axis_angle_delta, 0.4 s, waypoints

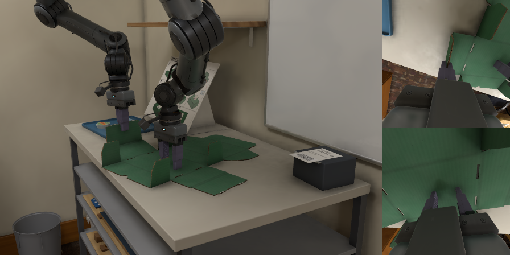R 298 -54 15, 0 0 -100, 14 -99 0, 46. L 267 175 84, 1 -7 -100, 14 -99 7, 2. Base. Camera -342 -995 422, 59 77 -25, 79 -61 -1

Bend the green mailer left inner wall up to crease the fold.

right position: 0.0 -0.1 -1.0; rotation: 0.65 -0.57 -0.50 0.3
left position: 0.3 -2.6 3.0; rotation: 0.98 0.17 0.02 6.4; gripper: 3.6
base: 0.0 0.0 0.0
